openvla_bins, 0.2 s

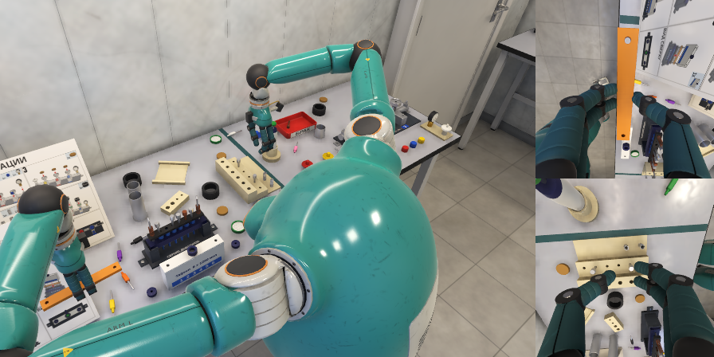R -24 -106 1254, 0 76 65, 59 53 -62, 25, tips 0 -21 145, 12 21 147, -12 20 147. L -387 219 819, -4 74 67, -60 -56 57, 17, tips 0 18 145, 12 -16 146, -12 -16 146. Base. Camera 924, 4 -74 -67

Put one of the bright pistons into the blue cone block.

120 150 125 123 127 126 51 128 128 128 128 128 128 128 128 128 128 128 128 128 128 128 3 128 128 128 128 128 128 128 128 128 128 128 128
